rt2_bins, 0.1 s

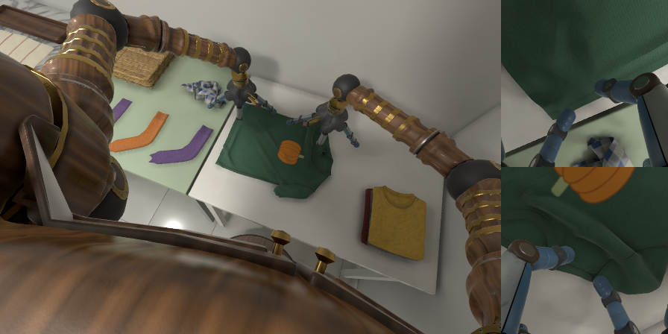R 694 -57 60, 0 0 -100, 100 0 0, 44, tips 0 -32 179, 146 0 158, 0 32 179, -144 0 159. L 695 309 45, 0 0 -100, -96 -28 0, 44, tips 0 32 179, 146 0 158, 0 -31 179, -146 0 157. Base. Camera 95 24 916, 38 15 -91, 37 -93 0

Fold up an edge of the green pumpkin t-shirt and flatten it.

0 128 128 125 128 128 128 198 128 128 128 128 128 128 128 128 128 128 128 128 128 128 124 128 128 128 198 128 128 128 128 128 128 128 128 128 128 128 128 128 128 128
